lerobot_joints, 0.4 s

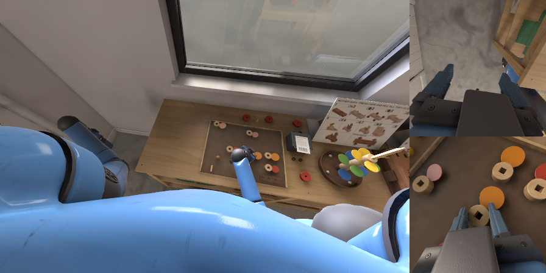R joints -18 -9 98 -40 -74 74, 456 -238 831, 43 -51 -74, -76 -65 0, 42. L joints 60 27 77 0 -104 -60, 341 659 917, 0 0 -100, 0 -100 0, 94. Torso joints 742. Base. Camera 94 10 1650, 47 7 -88, 15 -99 0
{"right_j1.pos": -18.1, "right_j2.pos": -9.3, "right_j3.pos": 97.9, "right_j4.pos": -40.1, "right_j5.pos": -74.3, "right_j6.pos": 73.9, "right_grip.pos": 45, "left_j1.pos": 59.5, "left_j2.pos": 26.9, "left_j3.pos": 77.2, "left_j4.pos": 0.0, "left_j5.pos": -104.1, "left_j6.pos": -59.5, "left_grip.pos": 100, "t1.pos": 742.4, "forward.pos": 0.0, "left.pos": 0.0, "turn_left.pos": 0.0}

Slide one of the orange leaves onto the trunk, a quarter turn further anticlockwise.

{"right_j1.pos": -17.8, "right_j2.pos": -9.9, "right_j3.pos": 102.2, "right_j4.pos": -39.4, "right_j5.pos": -77.0, "right_j6.pos": 71.2, "right_grip.pos": 35, "left_j1.pos": 59.5, "left_j2.pos": 26.9, "left_j3.pos": 77.2, "left_j4.pos": 0.0, "left_j5.pos": -104.1, "left_j6.pos": -59.5, "left_grip.pos": 100, "t1.pos": 742.4, "forward.pos": 0.0, "left.pos": 0.1, "turn_left.pos": 0.0}
